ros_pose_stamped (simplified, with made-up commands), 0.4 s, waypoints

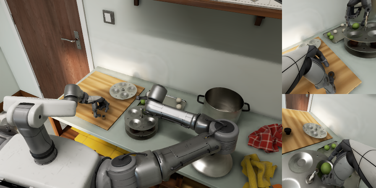R 619 -177 924, -3 15 -99, 97 25 0, 30, tips 13 19 134, 16 83 136, 7 47 80, -11 44 71. L 563 73 869, -14 -30 -94, -91 42 0, 19, tips 16 -26 122, 17 -76 124, 7 -47 80, -11 -43 71. Base. Camera -237 -385 1768, 74 21 -64, 27 -96 -1
right_pose: {position: {x: 0.6188, y: -0.1771, z: 0.9235}, orientation: {x: -0.612, y: -0.788, z: -0.048, w: 0.057}}
right_gripper: {position: 0.0299}
right_thumb: {thumb_x: 0.0133, thumb_y: 0.0185, thumb_z: 0.1342}
right_index: {index_x: 0.0160, index_y: 0.0825, index_z: 0.1358}
right_middle: {middle_x: 0.0069, middle_y: 0.0467, middle_z: 0.0802}
right_ring: {ring_x: -0.0110, ring_y: 0.0437, ring_z: 0.0711}
left_pose: {position: {x: 0.5629, y: 0.0734, z: 0.8691}, orientation: {x: 0.531, y: -0.830, z: 0.093, w: 0.141}}
left_gripper: {position: 0.0193}
left_thumb: {thumb_x: 0.0156, thumb_y: -0.0257, thumb_z: 0.1221}
left_index: {index_x: 0.0173, index_y: -0.0757, index_z: 0.1237}
left_middle: {middle_x: 0.0071, middle_y: -0.0466, middle_z: 0.0796}
left_ring: {ring_x: -0.0108, ring_y: -0.0433, ring_z: 0.0711}
base: {forward: 0.0000, left: 0.0000, turn_left: 0.000}

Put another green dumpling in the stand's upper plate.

right_pose: {position: {x: 0.6384, y: -0.1985, z: 0.9440}, orientation: {x: -0.617, y: -0.785, z: -0.036, w: 0.046}}
right_gripper: {position: 0.0300}
right_thumb: {thumb_x: 0.0132, thumb_y: 0.0187, thumb_z: 0.1341}
right_index: {index_x: 0.0159, index_y: 0.0823, index_z: 0.1358}
right_middle: {middle_x: 0.0069, middle_y: 0.0467, middle_z: 0.0804}
right_ring: {ring_x: -0.0110, ring_y: 0.0436, ring_z: 0.0708}
left_pose: {position: {x: 0.5630, y: 0.0735, z: 0.8691}, orientation: {x: 0.531, y: -0.830, z: 0.093, w: 0.141}}
left_gripper: {position: 0.0195}
left_thumb: {thumb_x: 0.0158, thumb_y: -0.0253, thumb_z: 0.1222}
left_index: {index_x: 0.0180, index_y: -0.0762, index_z: 0.1238}
left_middle: {middle_x: 0.0071, middle_y: -0.0474, middle_z: 0.0789}
left_ring: {ring_x: -0.0108, ring_y: -0.0432, ring_z: 0.0712}
